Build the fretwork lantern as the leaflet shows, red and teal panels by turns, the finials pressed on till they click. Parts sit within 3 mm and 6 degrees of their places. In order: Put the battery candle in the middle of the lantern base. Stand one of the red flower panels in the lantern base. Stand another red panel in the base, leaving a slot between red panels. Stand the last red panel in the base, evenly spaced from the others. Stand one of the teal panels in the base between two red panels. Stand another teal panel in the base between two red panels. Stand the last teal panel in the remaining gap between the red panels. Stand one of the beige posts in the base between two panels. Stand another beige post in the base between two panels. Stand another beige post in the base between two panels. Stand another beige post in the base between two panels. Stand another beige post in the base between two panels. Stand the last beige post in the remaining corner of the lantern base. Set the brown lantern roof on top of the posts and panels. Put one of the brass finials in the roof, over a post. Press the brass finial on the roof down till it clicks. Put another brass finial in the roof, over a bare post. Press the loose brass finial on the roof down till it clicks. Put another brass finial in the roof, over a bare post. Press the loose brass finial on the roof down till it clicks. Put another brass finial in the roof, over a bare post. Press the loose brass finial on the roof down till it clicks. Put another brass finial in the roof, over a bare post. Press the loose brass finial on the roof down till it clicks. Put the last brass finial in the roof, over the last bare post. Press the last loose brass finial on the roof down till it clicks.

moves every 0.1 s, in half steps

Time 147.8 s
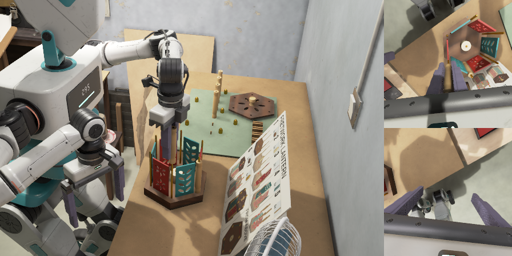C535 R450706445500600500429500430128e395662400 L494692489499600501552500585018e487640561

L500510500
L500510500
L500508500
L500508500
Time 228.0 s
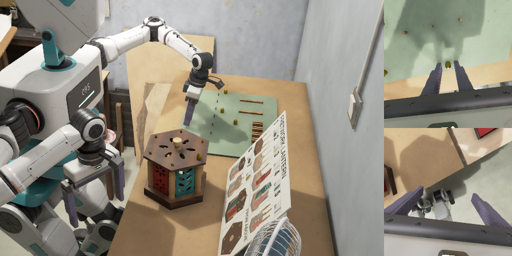C535 R450706445500600500429500430128e395662400 L507735597483598503480500402032e471663652

L499512498
L500504500
hold
L500500500500500500468
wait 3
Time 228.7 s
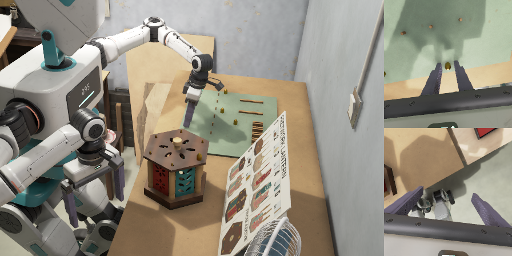C535 R450706445500600500429500430128e395662400 L507736596483598503480500402026e471663652

hold
hold
hold
hold
L500476500
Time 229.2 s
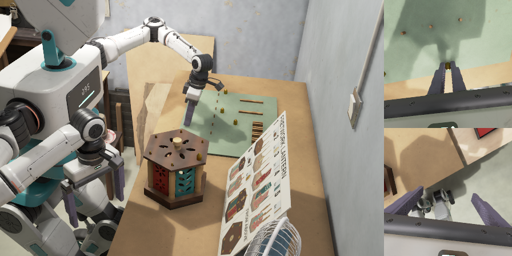C535 R450706445500600500429500430128e395662400 L507736596483598503480500402015e471663652

L500452496e501482497
L498438473500496500500e512470487
L496434446502492499500e530472471
L495436425503488501500e542472458
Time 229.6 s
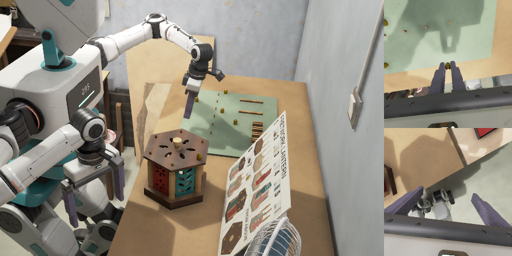C535 R450706445500600500429500430128e395661400 L506722588484599503484501401015e474658650

L493444415501486502500e542470454
L494448410498486501500e542470448
L493448409498486501500e540466442
L493448409498486501500
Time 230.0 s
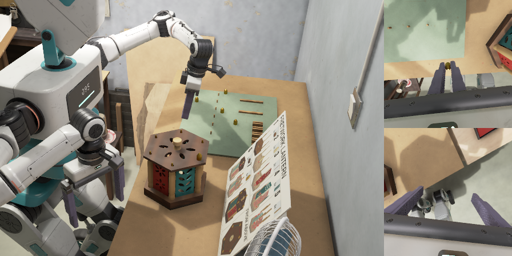C535 R450706445500600500429500430128e395661400 L504710569483598502495501400015e483651637

L495448408497486499500
L495450408497484499500
L493450409500484500500
L493448409500486500500
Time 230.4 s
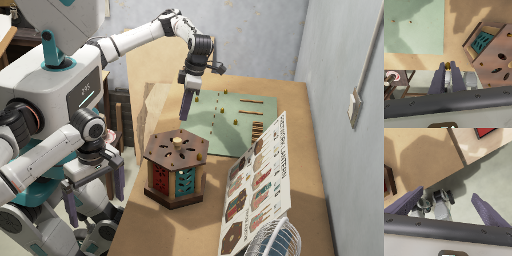C535 R450706445500600500429500430128e395662400 L502699549483599500506501400015e490644622

L495450408498486501500e516462423
L494456406497486499500
L493462404499486498500
L494466400499484498500
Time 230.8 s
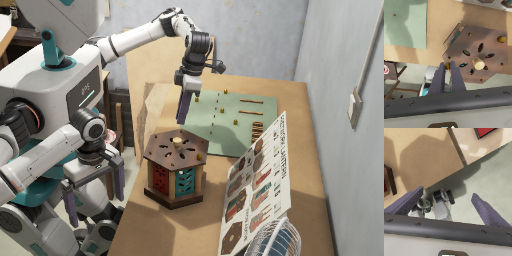C535 R450706445500600500429500430128e395661400 L500689528483599498517501401015e492637603

L493472398497484499500
L493482398498484501500e494484410
L495492397498484501500e488488406
L494504395497484499500
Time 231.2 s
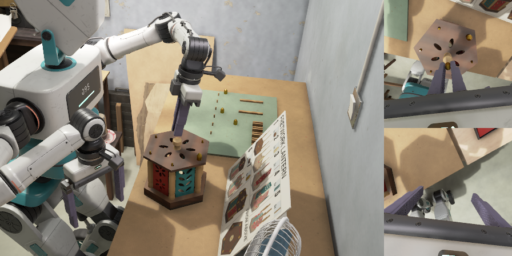C535 R450706445500600500429500430128e395661400 L498686505483598496529501404015e490633582

L494516400499484498500
L496528416499486498500
L497538435497490499500
L500536461497494499500
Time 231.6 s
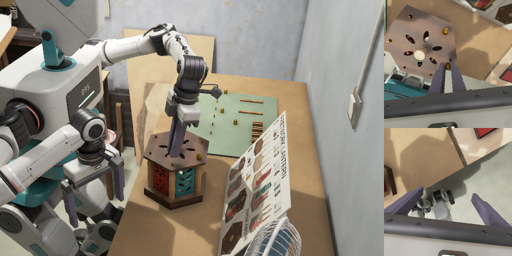C535 R450706445500600500429500430128e395662400 L496692488484599494537500407015e487637565

L500528483
L500514496
L500504500
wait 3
L501500502
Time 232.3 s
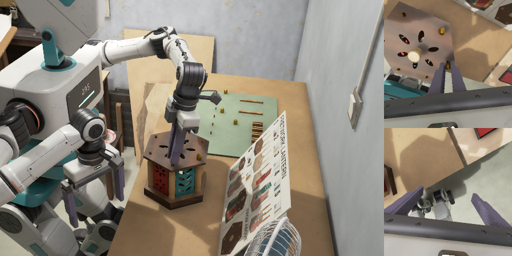C535 R450706445500600500429500430128e395662400 L496695487484599493538500408015e487639563

L501502502
L501506502
L500510500
L500510500
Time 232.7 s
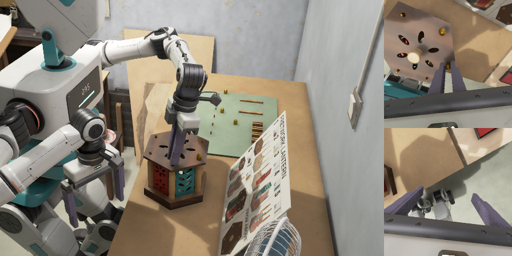C535 R450706445500600500429500430128e395662400 L496697487484599494538500407015e488639564

L500510500e499496503
L500510500
L500508500
L500508500
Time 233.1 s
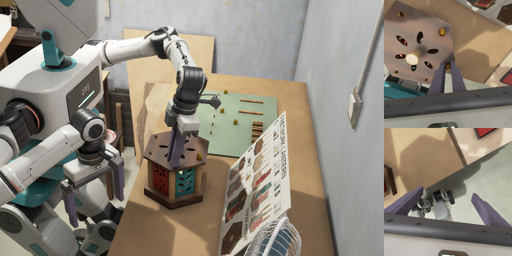C535 R450706445500600500429500430128e395662400 L496698487484598493538500408015e488639564

L500508500
hold
hold
L500500500
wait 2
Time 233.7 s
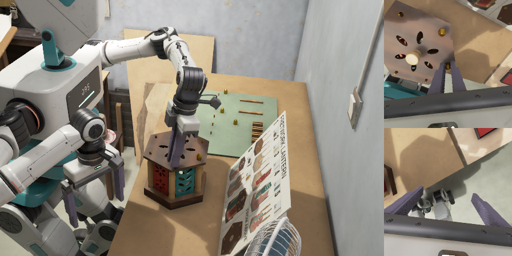C535 R450706445500600500429500430128e395662400 L496698487484599493538500408015e488639564

hold
L500500500500500500510
L500500500500500500506
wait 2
L500496500
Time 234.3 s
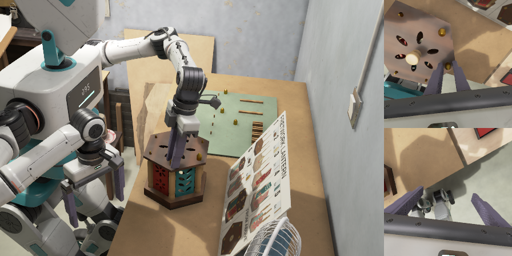C535 R450706445500600500429500430128e395662400 L496698487484599493538500408021e488639564

L500482500
L500470500
L500470500
L500478500
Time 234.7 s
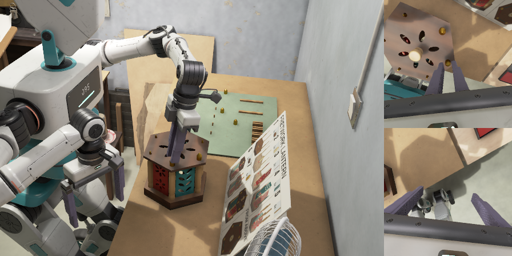C535 R450706445500600500429500430128e395662400 L496693487484599493538500407021e487637563

L500490500
hold
hold
L500500500500498500479
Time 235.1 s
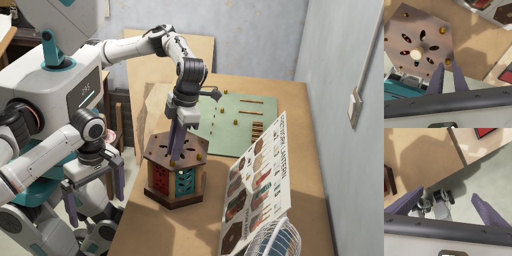C535 R450706445500600500429500430128e395662400 L496692487484599493538500408021e486637563

hold
L500500500
hold
hold
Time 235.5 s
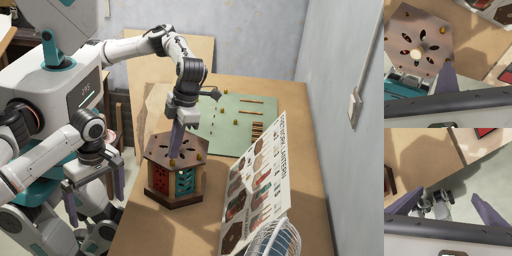C535 R450706445500600500429500430128e395662400 L496692487484599493539500408000e486637563

hold
L500502500
L500510500
L500516500
L500518500
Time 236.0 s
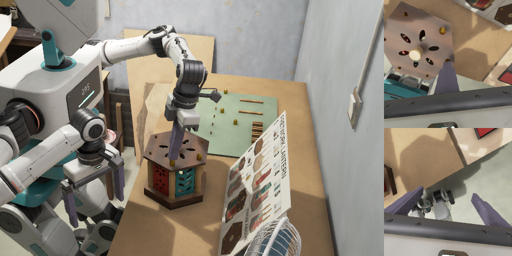C535 R450706445500600500429500430128e395662400 L496694487484599493539500408000e487638564

L500518500
L500526500
L500528500
L500528500
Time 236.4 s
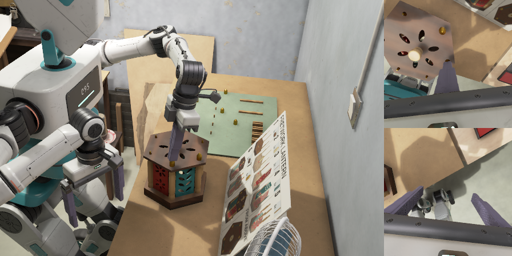C535 R450706445500600500429500430128e395661400 L496694487485598492539499408000e488638564

hold
hold
L500500500
L504474505504502500532
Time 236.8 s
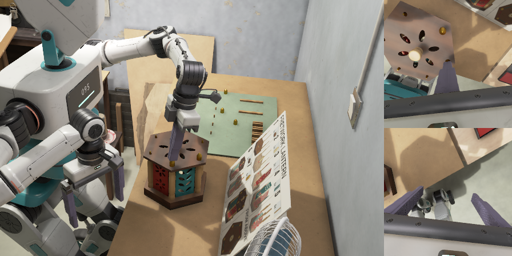C535 R450706445500600500429500430128e395662400 L497694487484599493539500408000e487638564

L515454528501502497500e494472517
L527456558e505468547
L540478581501500497500
L545500590503502497500
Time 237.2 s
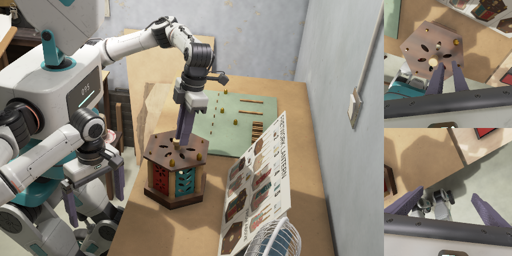C535 R450706445500600500429500430128e395662400 L504687501486599494538500407031e488633573

L546512592503502497500
L545518594503502497500
L546522594503502497500e510508576
L546526592503502497500e504508571
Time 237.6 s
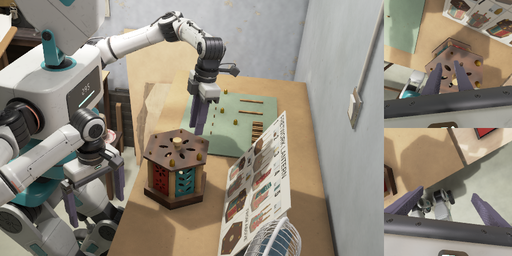C535 R450706445500600500429500430128e395661400 L514691521489599495536500407032e492635590

L543528591503502497500e502514568
L543532591503502497500e502518566
L542534589503502497500e498518563
L542536589503502497500
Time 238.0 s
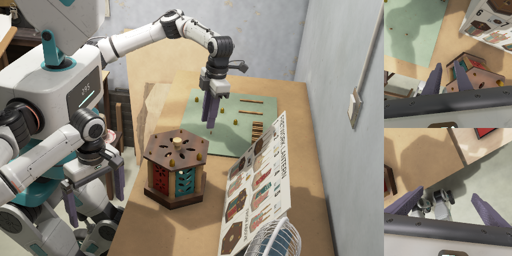C535 R450706445500600500429500430128e395662400 L524698540492600497535500406032e493639605

L544536588503502497500
L544536588503502497500
L542536589503502497500
L542536589503502497500e488520547
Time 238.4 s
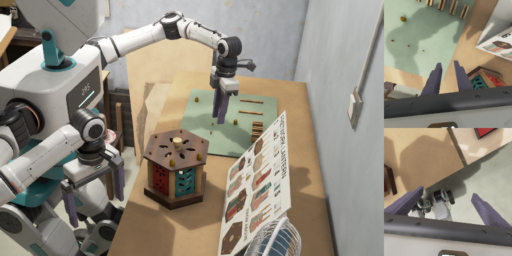C535 R450706445500600500429500430128e395662400 L534706559494600499533501406032e492645617

L544536588502502495500e488514541
L544536588e487518539
L542536589503502497500e488520535
L542536589503502497500e490520530
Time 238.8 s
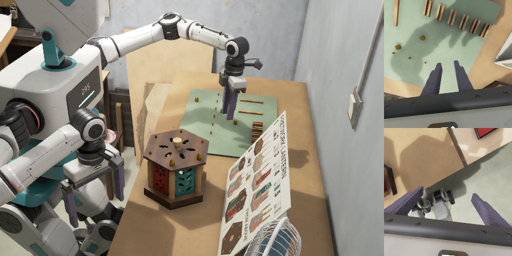C535 R450706445500600500429500430128e395662400 L544714579496600500532501405032e489649626

L544536588502500495500e489520528
L544536586502500495500
L538534577503502497500
L531532563501502497500
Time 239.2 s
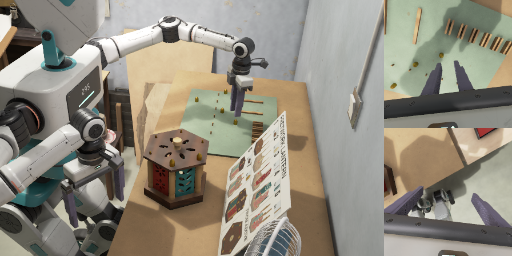C535 R450706445500600500429500430128e395662400 L553722596498600501531501405032e488654631

L521526543
L511518524501500497500
L505508507
L501504502
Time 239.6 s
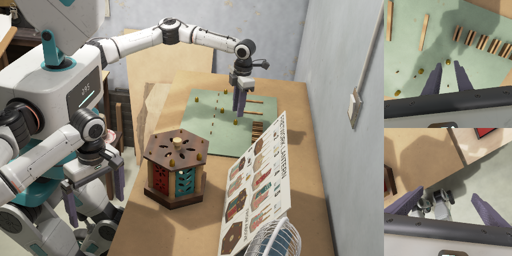C535 R450706445500600500429500430128e395662400 L556725601500600501531501405032e488656632

hold
hold
L497510497
L492522497497500499500
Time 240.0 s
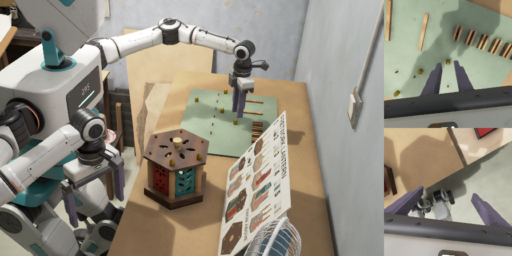C535 R450706445500600500429500430128e395662400 L555727600500600501531501405032e488656632

L495538498
L498548501
L500542500e502510499
L500528500
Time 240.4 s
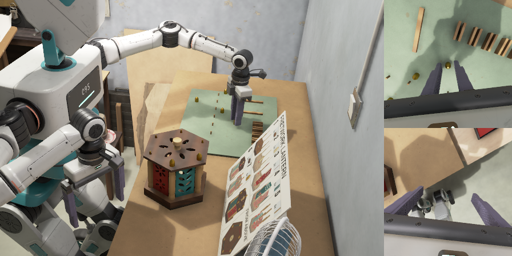C535 R450706445500600500429500430128e395661400 L555736600500600500531500405032e487659633

L499512498
hold
hold
L501500502500498500468
hold
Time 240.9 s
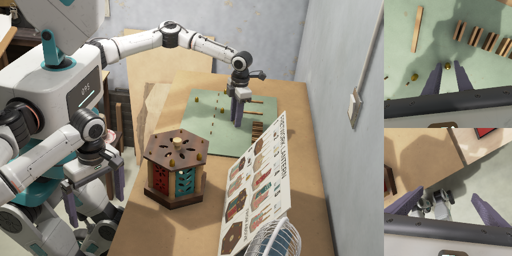C535 R450706445500600500429500430128e395661400 L555737600500600500532500405032e488660633

L500500500
hold
hold
hold
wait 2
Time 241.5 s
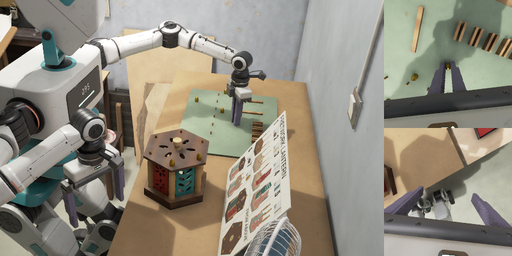C535 R450706445500600500429500430128e395661400 L555737600500600500532500405015e488660633

L500476500
L499452496
L489440472
L479438444
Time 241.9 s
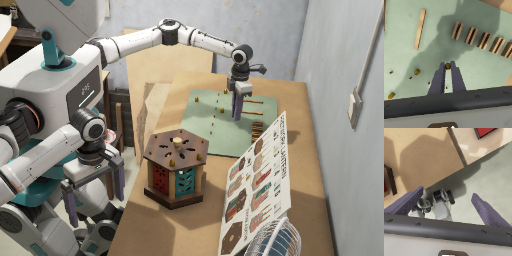C535 R450706445500600500429500430128e395661400 L554728598501600500532500405015e487657633

L471446423e507468480
L465454415501498502500
L464460411
L463460409498498501500
